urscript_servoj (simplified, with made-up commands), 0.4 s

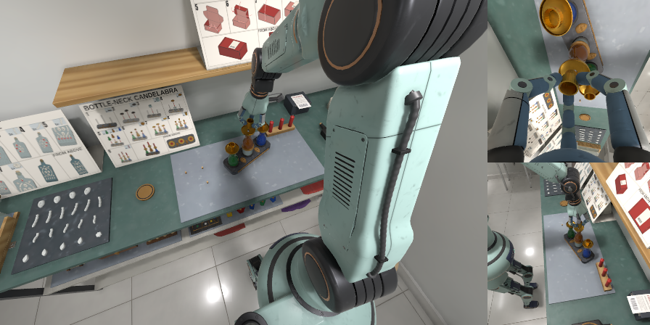R joints 5 19 105 10 41 -157, 514 -18 245, 19 9 -98, -81 57 -10, 23, tips 0 -19 146, 18 10 146, -17 9 147. Torso joints 306. Base. Head -20 57. Camera 35 186 746, 51 -19 -84, -35 -94 0
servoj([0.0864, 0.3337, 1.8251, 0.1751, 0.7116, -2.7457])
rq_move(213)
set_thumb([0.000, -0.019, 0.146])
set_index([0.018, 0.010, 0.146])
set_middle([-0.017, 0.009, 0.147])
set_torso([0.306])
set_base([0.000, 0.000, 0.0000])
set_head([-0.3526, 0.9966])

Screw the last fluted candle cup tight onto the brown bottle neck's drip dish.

servoj([0.0732, 0.3424, 1.8432, 0.1773, 0.6842, -2.7463])
rq_move(239)
set_thumb([0.000, -0.007, 0.141])
set_index([0.002, 0.002, 0.138])
set_middle([0.000, -0.001, 0.138])
